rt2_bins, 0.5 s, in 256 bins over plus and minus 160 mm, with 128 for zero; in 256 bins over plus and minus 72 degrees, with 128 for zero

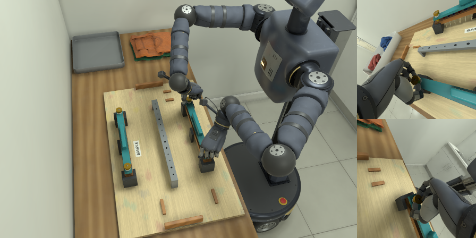R 419 -84 101, 1 0 -100, -78 -63 -1, 10, tips 17 28 107, 18 63 108, 7 44 69, -10 40 62, -21 39 56. L 425 214 100, 0 0 -100, -75 -67 0, 10, tips 18 -28 107, 18 -63 108, 6 -44 69, -10 -40 61, -21 -39 55. Base. Camera 721 911 1143, -16 -65 -75, -97 23 1

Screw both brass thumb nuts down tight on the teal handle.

0 129 129 128 128 129 34 255 128 128 128 128 128 128 128 128 125 128 128 125 127 129 126 129 128 128 128 129 35 255 128 128 128 128 128 128 128 128 125 128 127 125 127 127 126 128 128 128
